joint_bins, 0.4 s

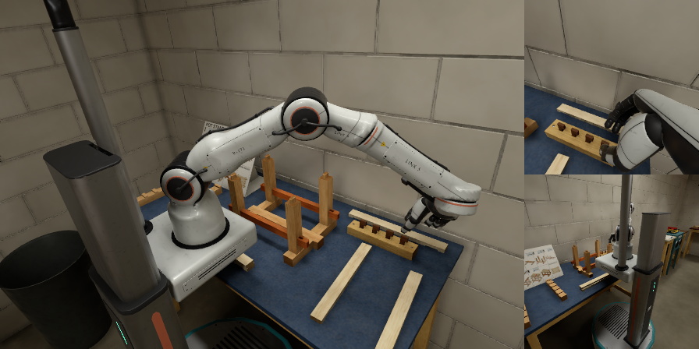R joints 56 57 71 -108 -74 123, 563 -416 133, -2 44 -90, 100 3 0, 34, tips 21 39 176, 33 95 178, 9 94 178, -14 58 94, -31 55 85. Torso joints 588. Base. Camera -316 -684 804, 61 64 -47, 68 -72 -10

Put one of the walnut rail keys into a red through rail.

128 142 120 130 136 119 65 128 128 128 128 128 128 128 128 128 128 128 128 128 128 128 128 128 128 128
